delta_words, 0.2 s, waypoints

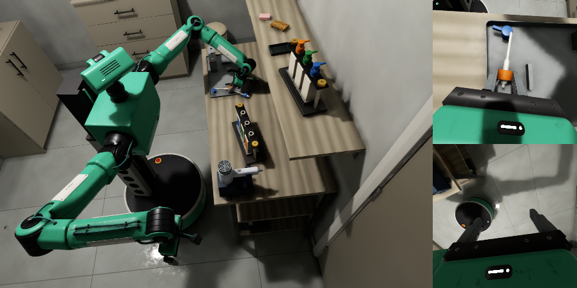R -221 919 235, 0 100 0, -11 0 -99, 110. L -38 1227 1245, -54 84 5, 10 0 100, 32. Base. Camera 1250, -8 82 56, 99 10 0

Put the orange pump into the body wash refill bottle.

R right 0 L right 5 up 14 near 1 tipaway 0 close 6 B500500500
